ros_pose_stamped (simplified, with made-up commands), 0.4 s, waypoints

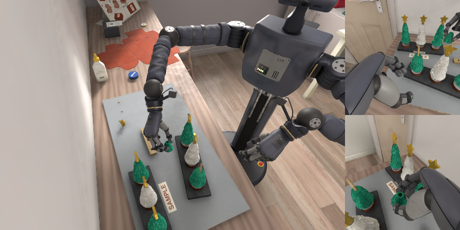R 674 -118 208, -12 56 -82, 98 19 -1, 24, tips 15 25 125, 24 62 125, 6 65 125, -10 41 64, -21 40 58. L 503 123 240, 7 -53 -85, -100 -8 -3, 43, tips 15 -18 124, 24 -75 125, 6 -76 125, -9 -40 66, -22 -39 59. Base. Camera 986 184 883, -49 -43 -75, -67 74 1
right_pose: {position: {x: 0.6737, y: -0.1184, z: 0.2078}, orientation: {x: -0.606, y: -0.736, z: -0.188, w: 0.234}}
right_gripper: {position: 0.0236}
right_thumb: {thumb_x: 0.0151, thumb_y: 0.0250, thumb_z: 0.1245}
right_index: {index_x: 0.0241, index_y: 0.0618, index_z: 0.1252}
right_middle: {middle_x: 0.0064, middle_y: 0.0653, middle_z: 0.1252}
right_ring: {ring_x: -0.0096, ring_y: 0.0408, ring_z: 0.0640}
right_little: {little_x: -0.0213, little_y: 0.0398, little_z: 0.0576}
left_pose: {position: {x: 0.5027, y: 0.1229, z: 0.2397}, orientation: {x: 0.704, y: -0.654, z: 0.213, w: 0.178}}
left_gripper: {position: 0.0430}
left_thumb: {thumb_x: 0.0149, thumb_y: -0.0178, thumb_z: 0.1242}
left_index: {index_x: 0.0235, index_y: -0.0754, index_z: 0.1255}
left_middle: {middle_x: 0.0060, middle_y: -0.0761, middle_z: 0.1252}
left_ring: {ring_x: -0.0095, ring_y: -0.0402, ring_z: 0.0655}
left_little: {little_x: -0.0216, little_y: -0.0390, little_z: 0.0591}
base: {forward: 0.0000, left: 0.0000, turn_left: 0.000}

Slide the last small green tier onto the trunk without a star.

right_pose: {position: {x: 0.6810, y: 0.0169, z: 0.2460}, orientation: {x: -0.447, y: -0.843, z: -0.140, w: 0.266}}
right_gripper: {position: 0.0197}
right_thumb: {thumb_x: 0.0148, thumb_y: 0.0280, thumb_z: 0.1236}
right_index: {index_x: 0.0235, index_y: 0.0608, index_z: 0.1252}
right_middle: {middle_x: 0.0063, middle_y: 0.0648, middle_z: 0.1245}
right_ring: {ring_x: -0.0097, ring_y: 0.0405, ring_z: 0.0645}
right_little: {little_x: -0.0211, little_y: 0.0398, little_z: 0.0575}
left_pose: {position: {x: 0.5025, y: 0.1228, z: 0.2395}, orientation: {x: 0.704, y: -0.654, z: 0.213, w: 0.179}}
left_gripper: {position: 0.0432}
left_thumb: {thumb_x: 0.0149, thumb_y: -0.0177, thumb_z: 0.1242}
left_index: {index_x: 0.0235, index_y: -0.0755, index_z: 0.1255}
left_middle: {middle_x: 0.0060, middle_y: -0.0764, middle_z: 0.1252}
left_ring: {ring_x: -0.0095, ring_y: -0.0402, ring_z: 0.0657}
left_little: {little_x: -0.0213, little_y: -0.0390, little_z: 0.0585}
